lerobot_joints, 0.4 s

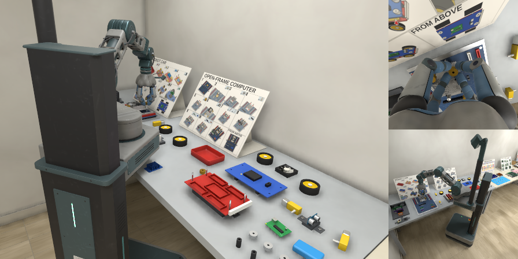R joints -61 56 46 76 0 58 -162, 614 194 72, 0 0 -100, -98 20 0, 20, tips 0 -19 158, 19 0 158, 0 21 158, -20 0 157. Torso joints 589. Base. Camera -762 -521 558, 88 27 -39, 32 -95 5
{"j1.pos": -61.5, "j2.pos": 55.9, "j3.pos": 46.5, "j4.pos": 75.6, "j5.pos": -0.3, "j6.pos": 57.8, "j7.pos": -162.5, "grip.pos": 13, "thumb_x.pos": 0.0, "thumb_y.pos": -18.8, "thumb_z.pos": 157.8, "index_x.pos": 19.4, "index_y.pos": 0.0, "index_z.pos": 158.0, "middle_x.pos": 0.0, "middle_y.pos": 20.7, "middle_z.pos": 157.8, "ring_x.pos": -20.1, "ring_y.pos": 0.0, "ring_z.pos": 157.5, "t1.pos": 589.5, "forward.pos": 0.0, "left.pos": 0.0, "turn_left.pos": 0.0}

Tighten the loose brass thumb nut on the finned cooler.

{"j1.pos": -61.6, "j2.pos": 56.0, "j3.pos": 46.4, "j4.pos": 75.8, "j5.pos": -0.2, "j6.pos": 57.7, "j7.pos": -162.4, "grip.pos": 1, "thumb_x.pos": 0.0, "thumb_y.pos": -4.6, "thumb_z.pos": 150.7, "index_x.pos": -1.1, "index_y.pos": 0.0, "index_z.pos": 146.3, "middle_x.pos": 0.0, "middle_y.pos": 0.4, "middle_z.pos": 146.9, "ring_x.pos": -0.3, "ring_y.pos": 0.0, "ring_z.pos": 146.8, "t1.pos": 589.6, "forward.pos": 0.0, "left.pos": 0.0, "turn_left.pos": 0.0}
